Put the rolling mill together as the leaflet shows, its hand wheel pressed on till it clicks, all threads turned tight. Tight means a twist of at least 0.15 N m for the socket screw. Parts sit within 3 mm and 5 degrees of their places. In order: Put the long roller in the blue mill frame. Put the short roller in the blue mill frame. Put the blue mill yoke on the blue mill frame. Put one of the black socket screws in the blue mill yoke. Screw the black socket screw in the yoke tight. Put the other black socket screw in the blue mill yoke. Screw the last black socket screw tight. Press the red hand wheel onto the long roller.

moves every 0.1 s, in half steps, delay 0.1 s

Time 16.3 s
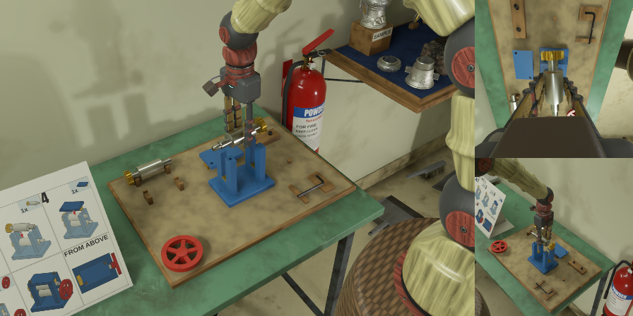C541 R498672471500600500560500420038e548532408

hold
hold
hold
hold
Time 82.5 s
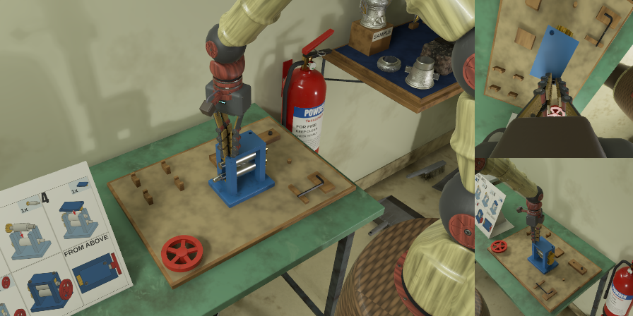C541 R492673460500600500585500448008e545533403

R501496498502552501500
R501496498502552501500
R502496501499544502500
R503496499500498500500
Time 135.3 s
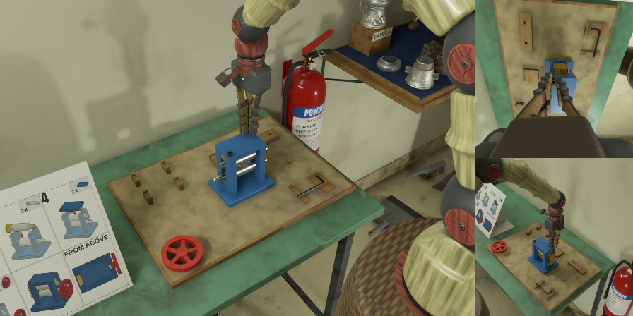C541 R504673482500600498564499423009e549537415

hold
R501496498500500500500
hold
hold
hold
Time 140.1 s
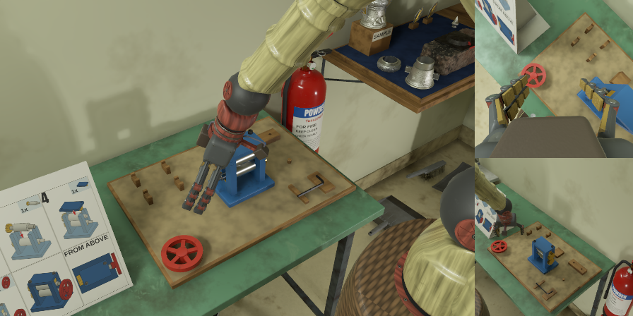C541 R474676427460592504507499600113e556533382

R466558438494422515500
R468574442492426514500
R474582452492440514500
R486570467494462511500
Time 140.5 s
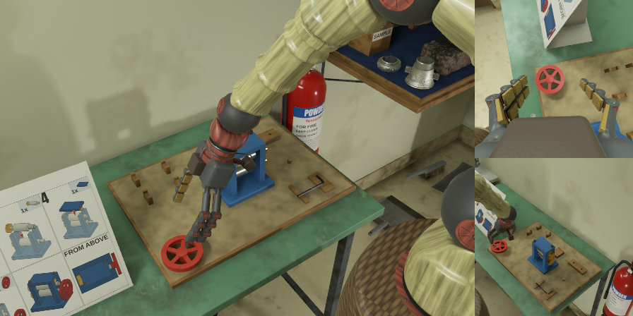C541 R467688415457588479455500589113e550548387

R495548484497482505500
R500522496
R503506499499500502500
hold
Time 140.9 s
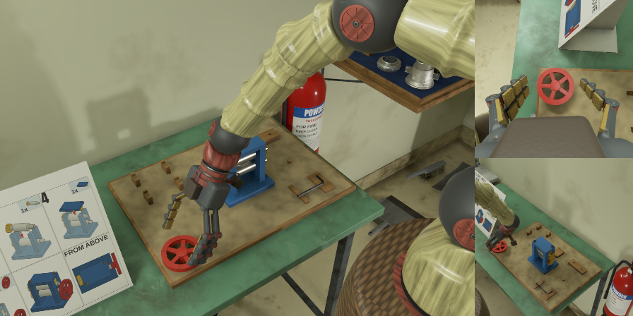C541 R464700410459586469439500579113e545558392

hold
hold
hold
R504496502
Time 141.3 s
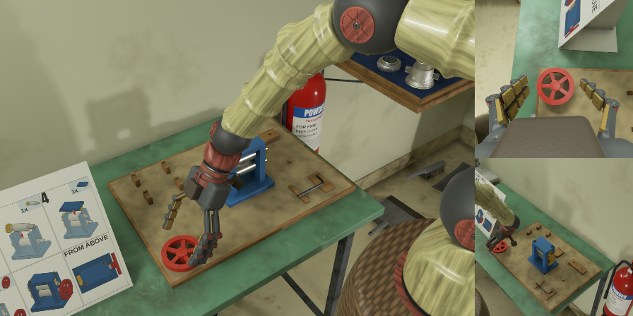C541 R464700410458585468439500579113e545559392

hold
hold
hold
R503504504
R503512506497500501500
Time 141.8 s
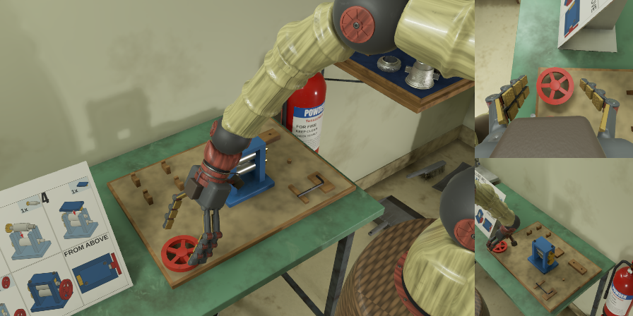C541 R465700411458585468439499579113e545559392

R504522505
R503526504
R503526499
R503518499
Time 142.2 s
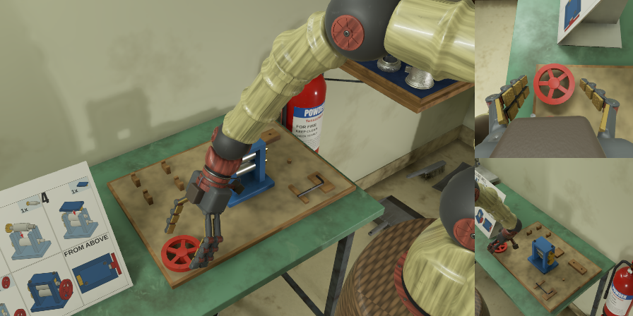C541 R465706412458585467439501579113e543563394

R503508499
hold
hold
R503496499500500500460
R503496499500500500460
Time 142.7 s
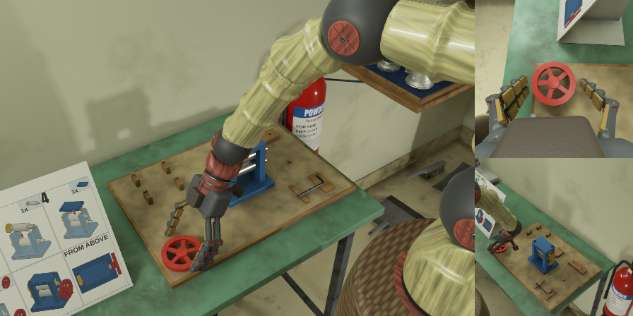C541 R465708412458585467439500579113e542565395

R503496499500500500460
hold
hold
R503498499502500501460
R503498499502500501460
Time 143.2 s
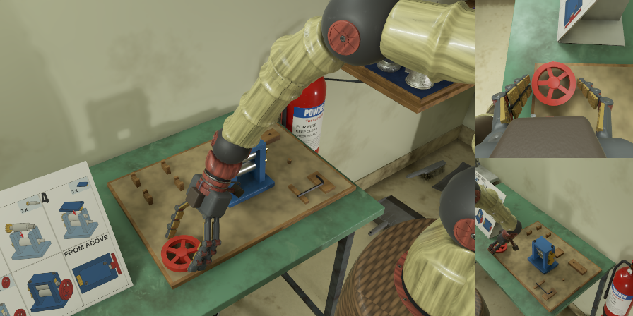C541 R465708411458585467439500579100e542565395

R503498499500500500490
R503498499500500500490
R503498499500500500490
hold
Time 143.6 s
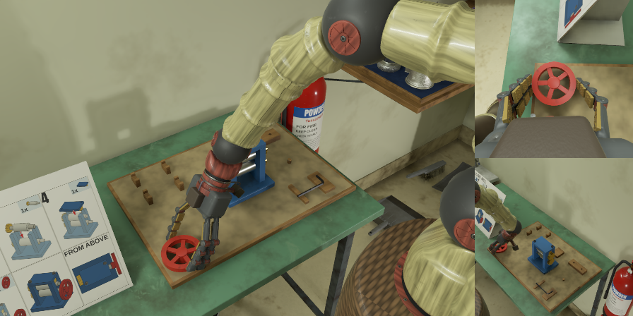C541 R465708411458585468439500579095e542564395

hold
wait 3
R503472499
R504448502504500497500
R503432520519506486500
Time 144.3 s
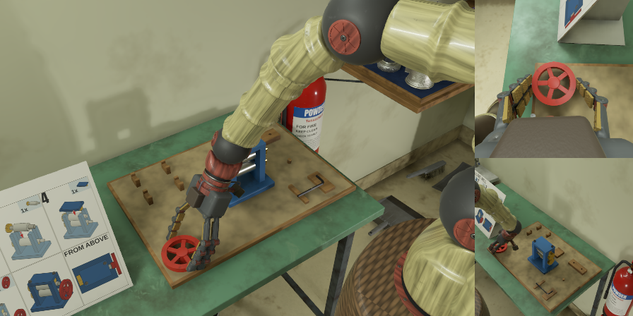C541 R465706411459585468439500579095e544561393

R506434535536514472500
R503448540540516469500
R500468537535514474500
R500482534531512476500
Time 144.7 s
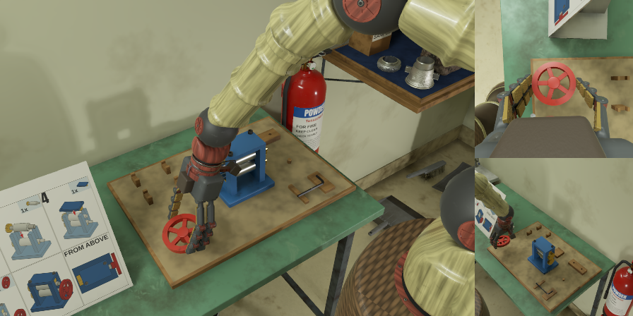C541 R466695417472595489445493583095e542548388

R501480532530512478500
R502482533531512476500
R504482534534514475500e457512483
R503484536537514475500
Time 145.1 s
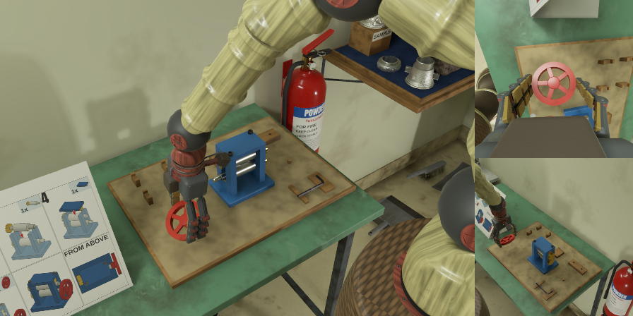C541 R466693424490599513450484585095e534544385

R503486545542516468500
R506488556552520460500
R505488562557522458500
R505492562559520459500
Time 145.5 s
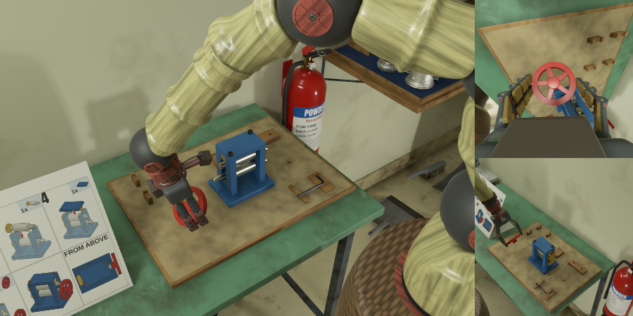C541 R467692435521586546455467583095e518557380

R508502564557520458500
R515512565557520458500
R516522554542514468500
R518528537525506484500
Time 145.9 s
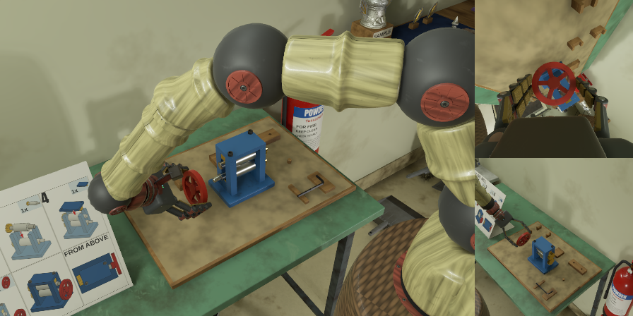C541 R469693447549556566454452575095e503576382

R514518519
R511504506503500499500
hold
hold
